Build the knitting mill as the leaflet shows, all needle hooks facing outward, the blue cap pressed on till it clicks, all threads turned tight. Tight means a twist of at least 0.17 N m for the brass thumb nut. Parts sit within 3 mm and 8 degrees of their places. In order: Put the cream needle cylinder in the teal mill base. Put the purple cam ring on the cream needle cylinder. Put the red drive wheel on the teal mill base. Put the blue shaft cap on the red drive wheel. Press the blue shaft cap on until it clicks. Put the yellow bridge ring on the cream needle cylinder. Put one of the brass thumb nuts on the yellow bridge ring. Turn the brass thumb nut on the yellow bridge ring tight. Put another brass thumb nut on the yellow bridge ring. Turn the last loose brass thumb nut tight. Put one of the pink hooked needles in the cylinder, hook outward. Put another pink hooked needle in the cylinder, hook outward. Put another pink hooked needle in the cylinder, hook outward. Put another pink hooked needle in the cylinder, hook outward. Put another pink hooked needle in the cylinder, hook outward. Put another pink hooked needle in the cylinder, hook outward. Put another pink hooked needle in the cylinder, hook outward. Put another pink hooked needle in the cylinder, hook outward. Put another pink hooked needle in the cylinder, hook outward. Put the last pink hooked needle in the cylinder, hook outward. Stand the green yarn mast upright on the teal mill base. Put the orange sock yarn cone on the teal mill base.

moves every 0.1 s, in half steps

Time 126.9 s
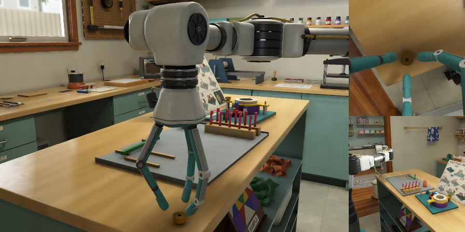C513 R507569380500600499599500512038t500475699i522513699m478513699e557500454

hold
R502510501
R502522501
R502532501
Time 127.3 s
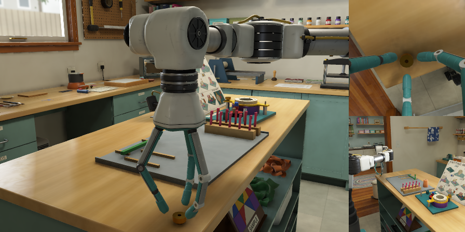C513 R507571380500600500599500512038t500475699i522513699m478513699e557501454

R502532501
R503522499
hold
hold
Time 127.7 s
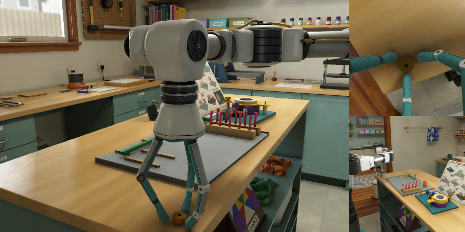C513 R507575380500600499599500512038t500475699i522513699m478513699e557503454

R503498499t500502500i498499500m502498500
Rt500504500i496497500m504497500
Rt500504500
Rt500504500i496498500m504498500
Rt500504500i496498500m504498500
